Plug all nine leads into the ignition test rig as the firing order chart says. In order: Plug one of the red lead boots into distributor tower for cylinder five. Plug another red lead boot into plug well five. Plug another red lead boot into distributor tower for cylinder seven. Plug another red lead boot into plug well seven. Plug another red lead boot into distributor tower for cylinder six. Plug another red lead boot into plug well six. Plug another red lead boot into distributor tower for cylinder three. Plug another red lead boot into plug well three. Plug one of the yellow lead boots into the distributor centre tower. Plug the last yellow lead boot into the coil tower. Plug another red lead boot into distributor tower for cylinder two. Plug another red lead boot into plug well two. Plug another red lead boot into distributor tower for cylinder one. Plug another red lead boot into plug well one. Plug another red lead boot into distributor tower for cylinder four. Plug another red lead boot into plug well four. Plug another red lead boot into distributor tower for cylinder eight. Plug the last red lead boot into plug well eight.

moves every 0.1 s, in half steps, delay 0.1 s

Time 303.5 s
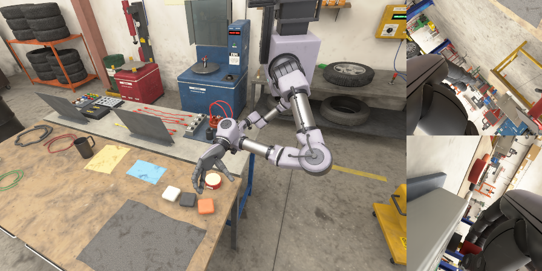C538 R530733550403524508492500400012t513534624i522560625m505560625r488543555l472540551e634664558 L503644366516518403595470510096t515512623i526395624m505394625r484394622l460398603e585628374

R507518507
R505516509
R505514509
R505512507
R500504502
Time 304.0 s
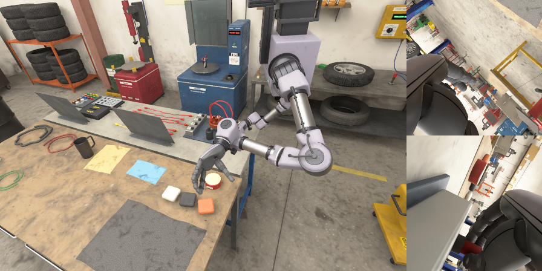C538 R531734550403524508492500400012t513534624i522561625m505561626r488543555l472540551e633664559 L503644366516518403595470511096t515512623i526395624m505394625r484394622l460398603e585628374

R496496497
R496496497
hold
R496498499
hold
Rt503523491i499487496m500488495
Rt501508498i500496499m500496499
Rt500499500i500501500m500501500
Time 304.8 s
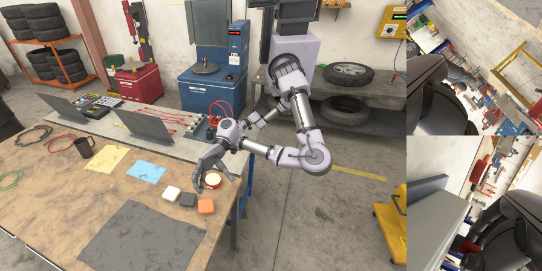C538 R531733550404526508492501400015t515532624i522562626m505561626r488543555l472540551e634664558 L503644366516518403595470510096t515512623i526395624m505394625r484394622l460398603e585628374

hold
Ri500501500
Rt500500499i500501500m500501500
Rt500498500i500503500m500503500
Rt500494500i501506500m500507500r500499503l500499502
Rt500492501i501506500m500507500r500498506l500499504
Rt500495501r500498508l500499504
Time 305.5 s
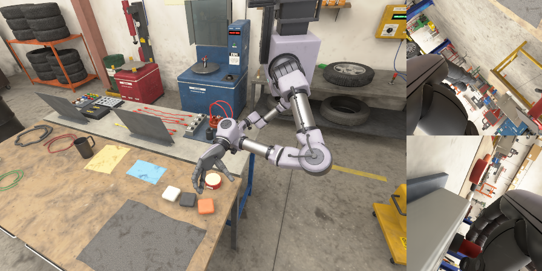C538 R530733550404525508492501400027t515526624i522568625m505568626r488541559l472539553e633664558 L503644366516518403595470510096t515512623i526395624m505394625r484394622l460398603e585628374

Rt500498500l500499504
Rr500500504l500499504
R504498499l500499503
R518492499l500499502
R539482498498500498500r500500501
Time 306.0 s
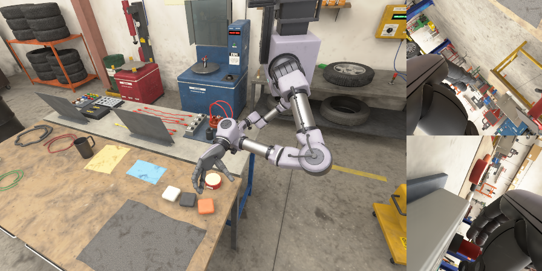C538 R531732550404525508492501400031t515524624i522569625m505570626r489540565l473538559e635663558 L503644366516518403595470510096t515512623i526395624m505394625r484394622l460398603e585628374

R558474493497500495500
R563464483497498493500
R533442469494496487500
R494418457489494478500
R463406454488494474500
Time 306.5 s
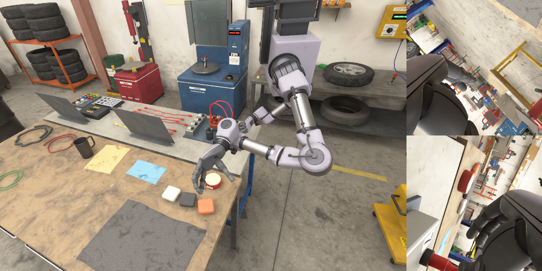C538 R541720544407536504494497400031t514524624i522569625m505570626r489540566l473537559e648653556 L503644366516518403595470511096t515512623i526395624m505394625r484394622l460398603e585628374

R454408459488494474500
R447408462488496476500
R443408465488496476500
R438408468488496474500
R435410474488496474500
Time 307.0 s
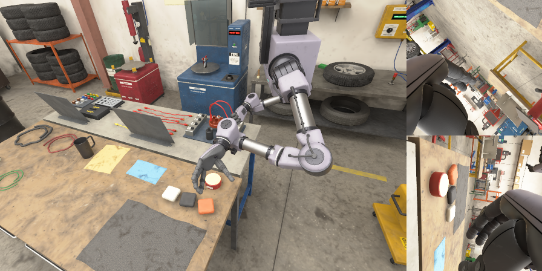C538 R528696533418557497495488401031t514524624i522569625m505570626r489540566l473537559e644657561 L503644366516518403595470511096t515512623i526395624m505394625r484394622l460398603e585628374

R432416481488496474500
R433424488490498474500
R442440495491498478500
R454456499495500483500
R476476500498500490500
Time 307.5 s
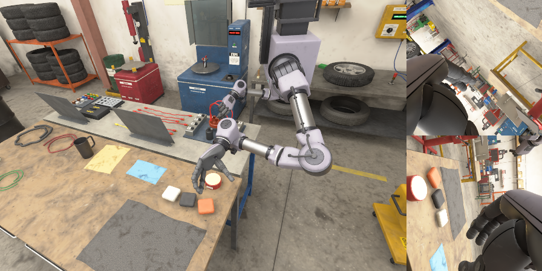C538 R513680531431572492493482402031t514524624i522569625m505570626r489540566l473537559e620669570 L503644366516518403595470510096t515512623i526395624m505394625r484394622l460398603e585628374

hold
R500500500
hold
B501500500
B505498499
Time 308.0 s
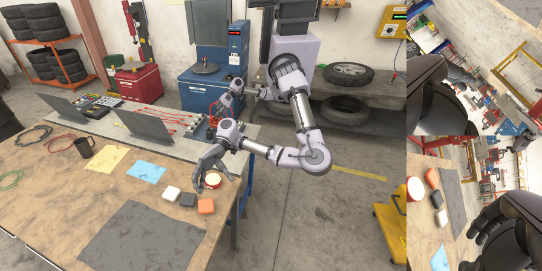C538 R512679531432573492492482402031t514524624i522569625m505570626r489540566l473537559e618670571 L503644366516518403595470510096t515512623i526395624m505394625r484394622l460398603e585628374

B514494496
B525490493
R496498501 B534486490
B542483487
B550479485
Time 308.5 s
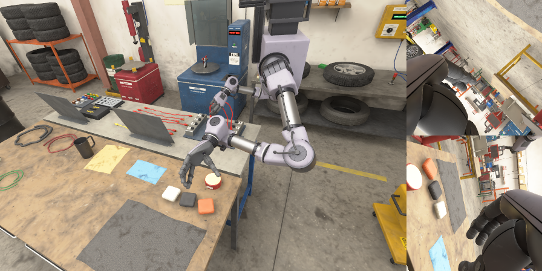C538 R500679539432573493490482402031t514524624i522569625m505570626r489540566l473537559e607670577 L486644376514518403595470508096t515512623i526395624m505394625r484394622l460398603e568628381

B556477483
B561475482
B563474481
B564473481
B565473480
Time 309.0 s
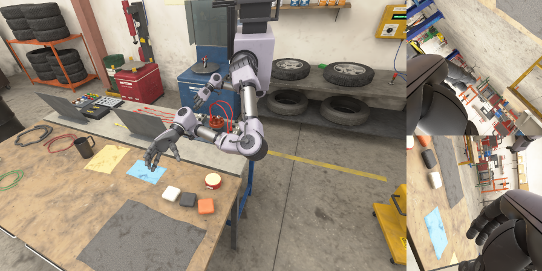C538 R472679562431573498483481403031t514524624i522569625m505570626r489540566l473537559e581670592 L448644400507518402595470502096t515512623i526395624m505394625r484394622l460398603e530628399

B562474481
B559476482
B552479485
B546481486
B539484488
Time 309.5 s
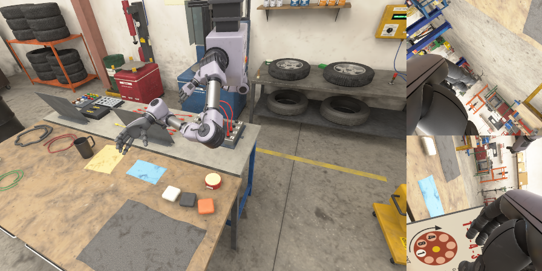C538 R448679585431573502477481404031t514524624i522569625m505570626r489540566l473537559e558670608 L413644424501518402595470496096t515512623i526395624m505394625r484394622l460398603e496628419

B530488491
B520492494
B510496497
hold
hold
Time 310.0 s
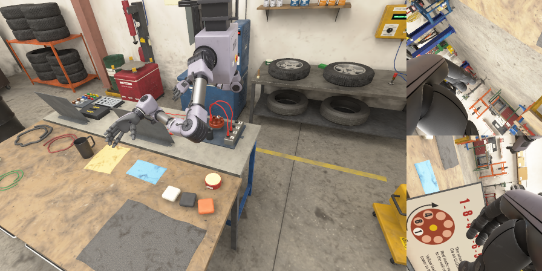C538 R440679593432573504475482405031t514524624i522569625m505570626r489540566l473537559e551670613 L403644433499518402595470494096t515512623i526395624m505394625r484394622l460398603e485628425

hold
hold
R489520506497500491500
R480544511495500481500
R467564517494500475500
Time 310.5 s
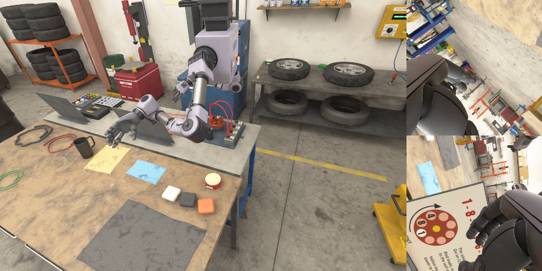C538 R439683594436577502474481405031t514524624i522569625m505570626r489540566l473537559e548671614 L403644433499518402595470494096t515512623i526395624m505394625r484394622l460398603e485628425

R462576521493502469500
R460582522491502464500
R460582522491502464500
R460580522491502464500
R460582522492502462500
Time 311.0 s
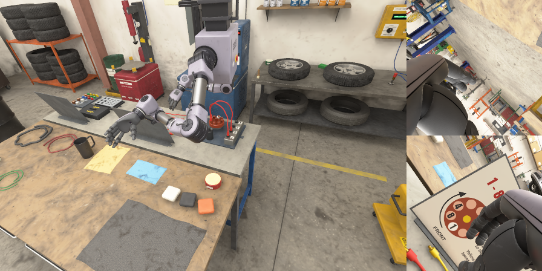C538 R430705599462592496468483407031t514524624i522569625m505570626r489540566l473537559e530674618 L403644433499518402595470494096t515512623i526395624m505394625r484394622l460398603e485628425

R460582522492502462500
R460580520494502463500
R461578516494502463500
R464576511496504463500
R467574503495504465500
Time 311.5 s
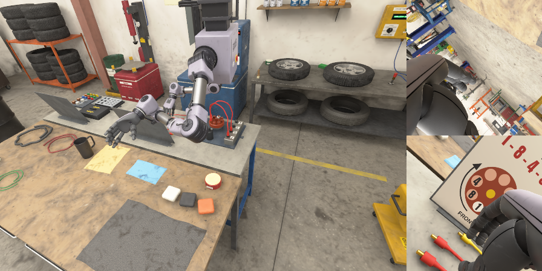C538 R421726604496599489461488409031t514524624i522569625m505570626r489540566l473537559e506673622 L403644433499518402595470494096t515512623i526395624m505394625r484394622l460398603e485628425

R473564494497502469500
R479550491498502475500
R485536492501502482500
R495518495
hold
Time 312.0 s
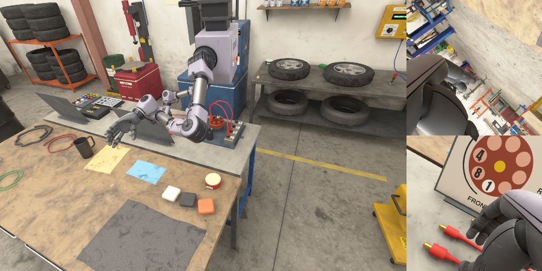C538 R417738602515598487458495410031t514524624i522569625m505570626r489540566l473537559e490668622 L403644433499518402595470494096t515512623i526395624m505394625r484394622l460398603e485628425

R502500500500500500500
hold
R498500500
hold
R502502498
R513510492
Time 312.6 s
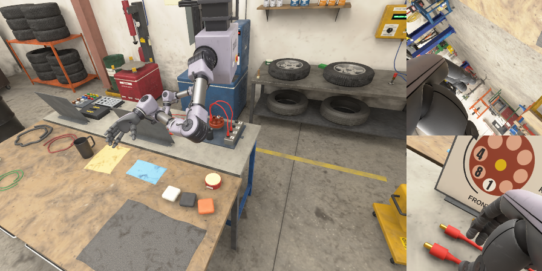C538 R417738602515598487458495410031t514524624i522569625m505570626r489540566l473537559e491668622 L403644433499518402595470494096t515512623i526395624m505394625r484394622l460398603e485628425

R527522482
R536536475500502500500
R534542475
R522544485
R509538495
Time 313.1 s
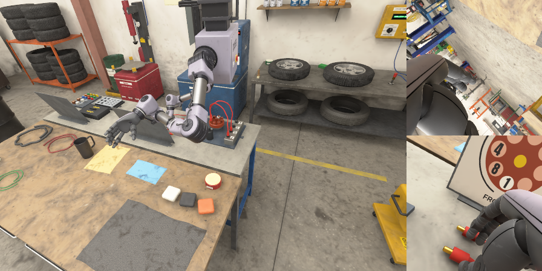C538 R424747597515598487457495410031t514524624i522569625m505570626r489540566l473537559e496670619 L403644432499518402595470494096t515512623i526395624m505394625r484394622l460398603e485628425

R500530500
R500524500
hold
R502508500
R502506498
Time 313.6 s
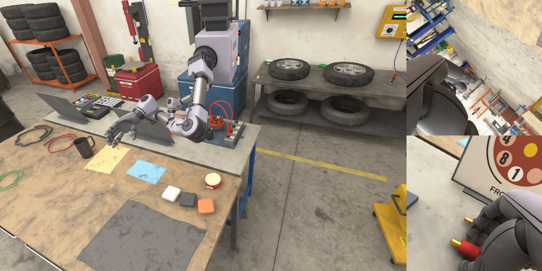C538 R424751597515598487457494410029t515524624i522569625m505568625r489540566l473537559e493669619 L403644433499518402595470494096t515512623i526395624m505394625r484394622l460398603e485628425

hold
Rt500500501m500503501
hold
Rt500501500i500497500m500499500
Rt500504500i499495500m500495500
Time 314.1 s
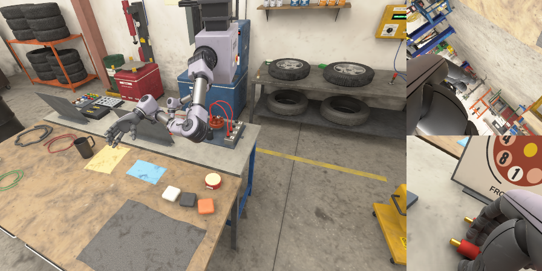C538 R424751597515598487457495410029t515525625i522569625m505568625r489540566l473537559e493669619 L403644433499518402595470494096t515512623i526395624m505394625r484394622l460398603e485628425

Rt500505500i499494500
Ri499494500m500495500
Rt499506500i499494500m500495500
Rt499507500i499494500m500495500
Rt499507500i500500499m500495500
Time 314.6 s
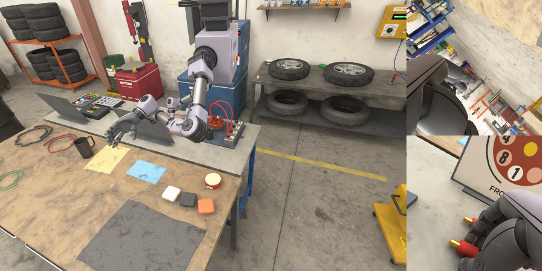C538 R424751597515598487457495410016t515529625i522560626m505560625r489540566l473537559e493669619 L403644433499518402595470494096t515512623i526395624m505394625r484394622l460398603e485628425

Rm500499500
Rt500512496i499493498m500496498r500500499
Rt502523491i499487496m500490495r500500497l500500498
Rt503533485i498482494m500484492
Rr500500497l500500497
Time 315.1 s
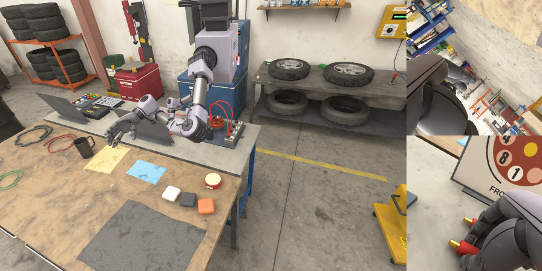C538 R424751597515598487457495410012t515532624i521559625m505559625r489540564l473538558e493669619 L403644433499518402595470494096t515512623i526395624m505394625r484394622l460398603e485628425

Ri499482493r500500497
Rt504531486l500500498
Rr500500497l500500498
hold
Rr500501497l500501498
R502498500
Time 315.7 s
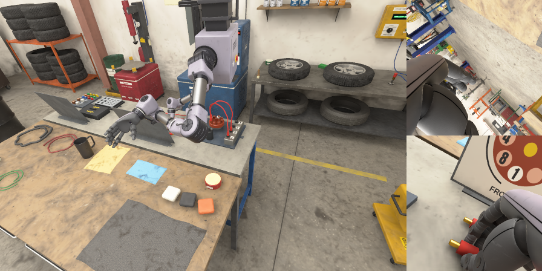C538 R424751597515598487457494410012t515533624i521559625m505559625r489541559l473538554e493669619 L403644433499518402595470494096t515512623i526395624m505394625r484394622l460398603e485628425

R498478500
R501454504500500502500t504530487r500501498l500501498
R518440517496494512500t503522492i499487495m500489495
R540442526493488521500t504524490i499485494m500488494r500501499
R558450529490484529500t504528489i499484494m500486494l500501499
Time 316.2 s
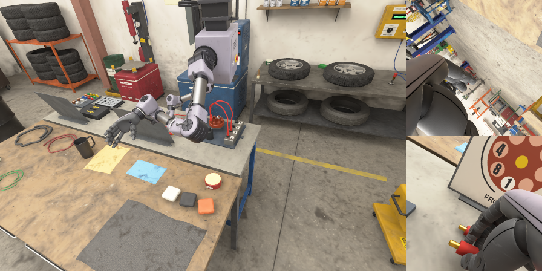C538 R426742599510599486460491409012t515532624i521559625m505559625r488542556l472539551e504672620 L403644433499518402595470494096t515512623i526395624m505394625r484394622l460398603e485628425

R566460528489482533500t504531487i499482493m500485493
R569470527489482535500m500485492
R571474527491482535500
R573474525491482535500
R573474525491482533500
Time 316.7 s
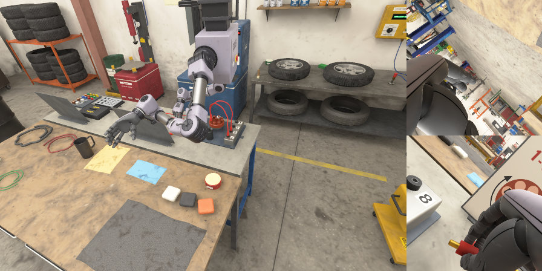C538 R442732605483596477479474406012t515532624i521558626m505559625r488543556l472540551e528673627 L403644433499518402595470494096t515512623i526395624m505394625r484394622l460398603e485628425

R573476523491482533500
R575478524493480535500
R577480524493480535500
R578482522493482533500
R578482520493482535500
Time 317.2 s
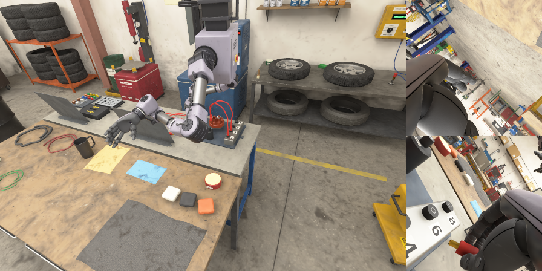C538 R460725611460585466505465406012t515532624i521558626m505559625r488543556l472540551e549667634 L403644433499518402595470494096t515512623i526395624m505394625r484394622l460398603e485628425

R582486521493480535500
R582488519493480535500t504528488i499483493m500487493
R582490517495482536500t505531487i499482492m500486493
R585490513495482536500
R587490511495482536500t504527489i499484493m500488494
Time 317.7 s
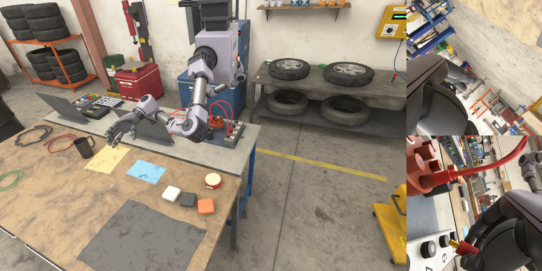C538 R481721615442567454531466411012t516532624i521558625m505559625r488543556l472540551e565658640 L403644433499518402595470494096t515512623i526395624m505394625r484394622l460398603e485628425

R588490507495482536500t503522492i499486495m500491495
R589490501495482536500t503525491i499485494m500489495
R586490493497484536500t503528489i499483493m500488494
R585490487497484536500t502524491i499485494m500490495
R584490480497484536500t502523492i499486495m500491496
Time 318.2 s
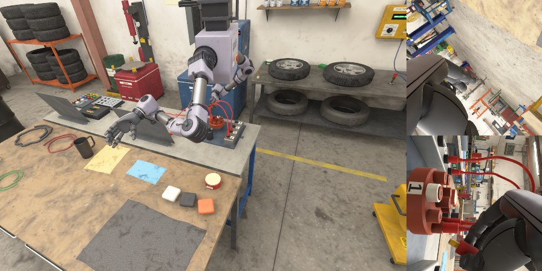C538 R504717615432545442554477419012t516532624i521558625m505558625r488543556l472540551e577648642 L403644433499518402595470494096t515512623i526395624m505394625r484394622l460398603e485628425

R581488472496484538500i499486494m500491495
R574490465496484538500
R554494454497486534500
R512504437498490524500t502524491m500491496
R471512425500494514500t502526490i499485494
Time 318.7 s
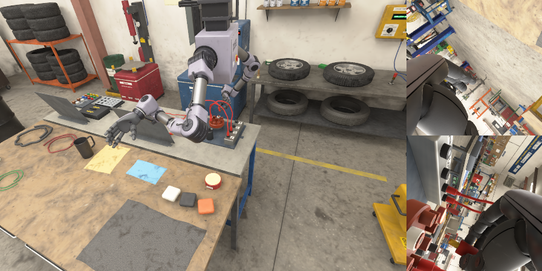C538 R521714605430521432569494427012t516531625i521558625m505558625r488543556l472540551e584644635 L403644433499518402595470494096t515512623i526395624m505394625r484394622l460398603e485628425

R443518424
R437518436500498502500t502529488i499484493m500489494
R447518449t503531486i499482492m500487493
R465516466
R484508485t503530487
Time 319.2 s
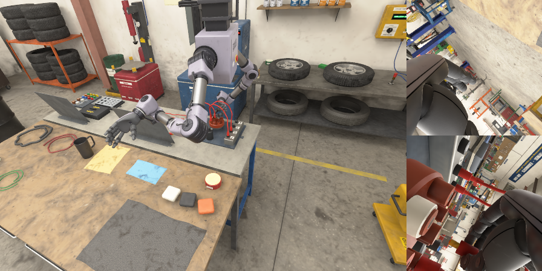C538 R508719588430517431570497429012t515532624i521558625m505558625r488543556l472540551e577655622 L403644432499518402595470494096t515512623i526395624m505394625r484394622l460398603e485628425

Rt502522492i499486495m500491496
hold
hold
hold
hold
